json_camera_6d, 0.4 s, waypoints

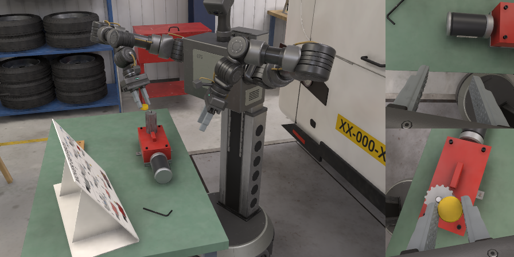R -205 -102 1533, 37 93 4, -72 31 -61, 30. L 33 -17 1284, -41 83 38, -7 -44 89, 54. Base. Camera 1633, -1 -90 -45
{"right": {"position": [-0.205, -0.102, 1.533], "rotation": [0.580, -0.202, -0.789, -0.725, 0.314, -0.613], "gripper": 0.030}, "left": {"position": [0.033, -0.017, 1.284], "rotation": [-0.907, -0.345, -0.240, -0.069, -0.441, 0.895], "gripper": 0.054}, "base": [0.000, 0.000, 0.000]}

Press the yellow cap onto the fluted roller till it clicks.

{"right": {"position": [-0.201, -0.102, 1.533], "rotation": [0.580, -0.202, -0.789, -0.725, 0.314, -0.613], "gripper": 0.000}, "left": {"position": [0.033, -0.017, 1.284], "rotation": [-0.907, -0.345, -0.240, -0.069, -0.441, 0.895], "gripper": 0.054}, "base": [0.000, 0.000, 0.000]}
